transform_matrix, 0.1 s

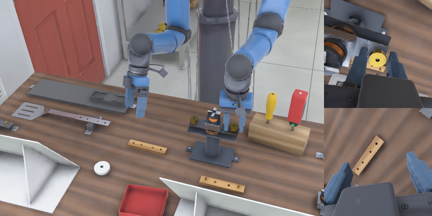R 381 -418 132, 31 -21 -93, -92 -30 -24, 94. L 555 -119 149, 0 0 -100, 35 94 0, 35. Base. Camera 1454 -437 1009, -77 8 -64, 15 99 -5
right matrix: 0.229 -0.923 0.311 0.381 -0.930 -0.302 -0.211 -0.418 0.289 -0.240 -0.927 0.132; gripper: 0.094
left matrix: -0.938 0.346 -0.001 0.555 0.346 0.938 0.001 -0.119 0.001 0.000 -1.000 0.149; gripper: 0.035
base: 0.000 0.000 0.000

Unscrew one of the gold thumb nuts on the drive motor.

left matrix: -0.938 0.345 -0.001 0.555 0.345 0.938 0.001 -0.119 0.001 0.000 -1.000 0.149; gripper: 0.019
